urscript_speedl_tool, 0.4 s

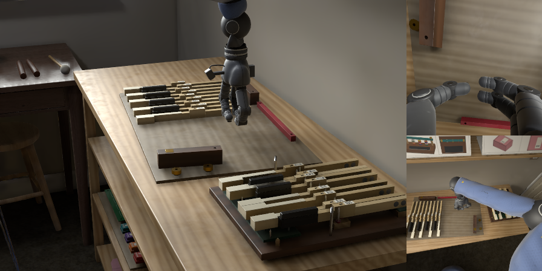R 84 643 1707, 1 100 -2, -27 3 96, 14, tips 0 -19 159, 15 18 160, -15 17 160. Base. Camera 714, 0 37 93, 100 1 0

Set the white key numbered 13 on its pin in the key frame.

speedl(in_tool([0.053, 0.275, 0.003, -0.03, 0.01, 0.06]), a=5)
rq_move(231)
set_thumb([0.000, 0.000, 0.000])
set_index([0.000, 0.000, 0.000])
set_middle([0.000, 0.000, 0.000])
set_base([0.000, 0.000, 0.000])
